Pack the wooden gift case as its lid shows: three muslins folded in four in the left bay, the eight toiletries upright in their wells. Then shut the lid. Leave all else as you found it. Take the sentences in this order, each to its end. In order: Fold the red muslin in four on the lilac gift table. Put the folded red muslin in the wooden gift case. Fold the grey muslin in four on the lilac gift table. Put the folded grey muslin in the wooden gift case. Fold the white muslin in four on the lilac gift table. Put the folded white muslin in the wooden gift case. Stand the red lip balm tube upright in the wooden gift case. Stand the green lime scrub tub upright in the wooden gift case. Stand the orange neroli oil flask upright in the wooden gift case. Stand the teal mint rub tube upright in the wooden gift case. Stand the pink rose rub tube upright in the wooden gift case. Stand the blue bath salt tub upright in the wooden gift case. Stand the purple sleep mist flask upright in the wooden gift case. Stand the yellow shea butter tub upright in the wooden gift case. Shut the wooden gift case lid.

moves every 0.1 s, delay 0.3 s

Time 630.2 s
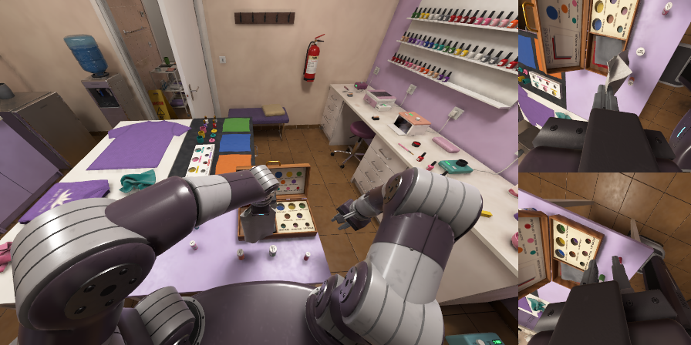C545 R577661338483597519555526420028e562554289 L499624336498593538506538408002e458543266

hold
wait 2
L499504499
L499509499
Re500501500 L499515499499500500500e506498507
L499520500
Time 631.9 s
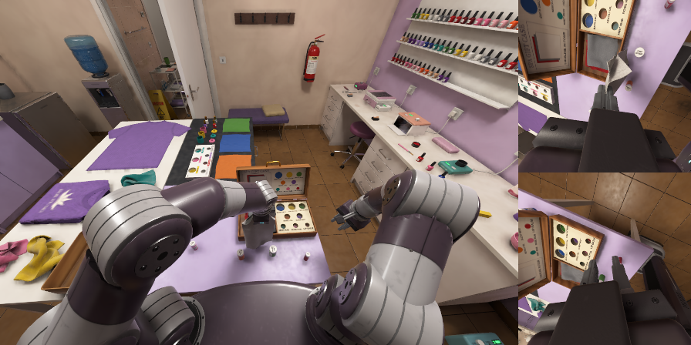C545 R577661338483597519555526420028e562555289 L499642340498594534506534406002e465548275

L498503522501500500500
L498503521
L498503519502500500500
L498503518503500500500
L498504518
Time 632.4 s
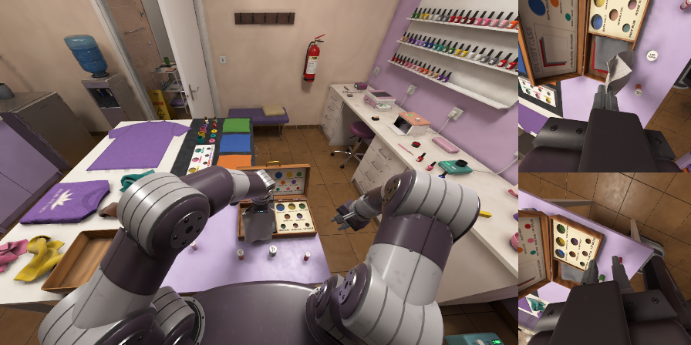C545 R577662338483597519555526420028e562555288 L499644352498594534506534406002e468551284

L498504518502500500500
L499504518503500500500
L499505518
L498506518502500500500
L498506517503500500500
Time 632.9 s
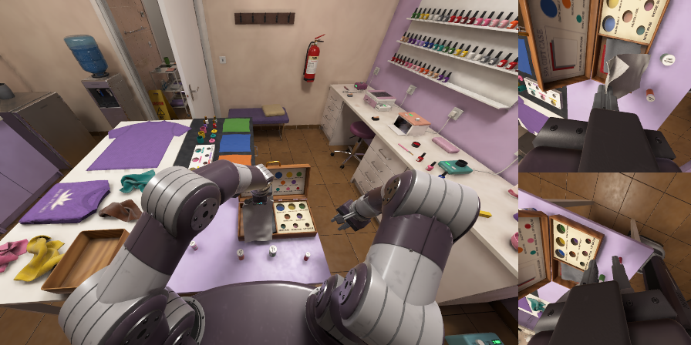C545 R577662338483597519555526420028e562555288 L498647362497593538506538408002e470555291

L498506517503500500500
L498506517503500500500
L498507516503500500500
L498507514503500500500
L498505510
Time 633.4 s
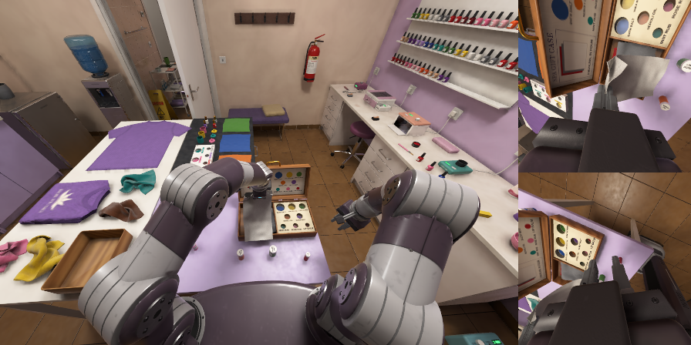C545 R577662338483597519555526420028e562555288 L498651372497591541506541409002e472560298

L499502506
L499500503501501500500
hold
hold
hold
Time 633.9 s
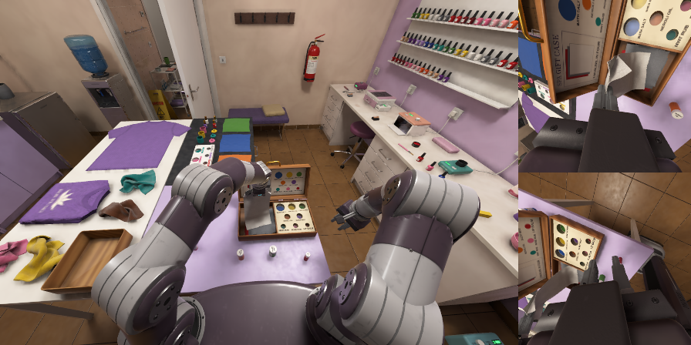C545 R577662338483597519555526420028e562554288 L497654378497590543505544410002e473563301

hold
hold
hold
L499496496
L499493494
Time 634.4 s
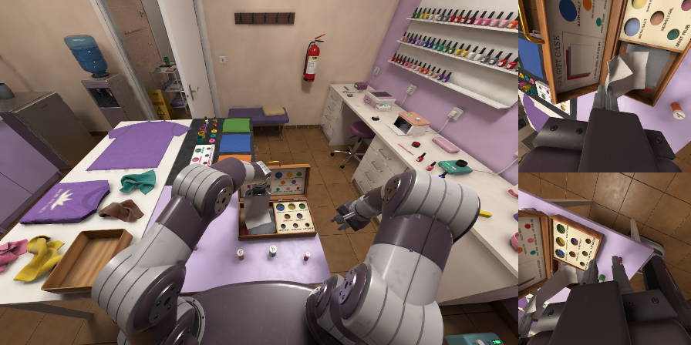C545 R577662338483597519555526420028e562555288 L497654378497590544505544410002e473563301

L499488490499501500500
L499485487498501500500
L500483485498501501500
L500484483498502501500
L500484483498502500500
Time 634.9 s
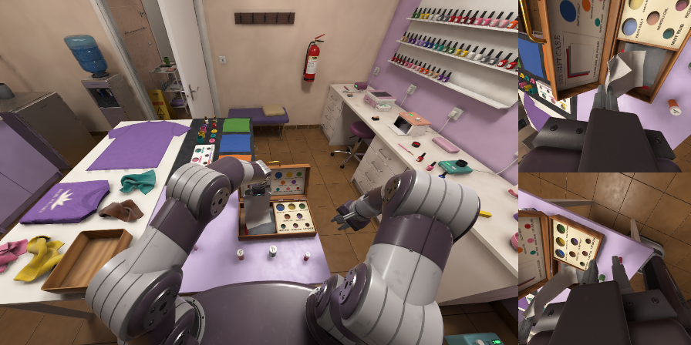C545 R577662338483597519555526420028e562554288 L497649374498590543505543410002e472559298

L499485482497502501500
L499485481
L500486481498501501500
L500486480498502500500
L500486479497502500500
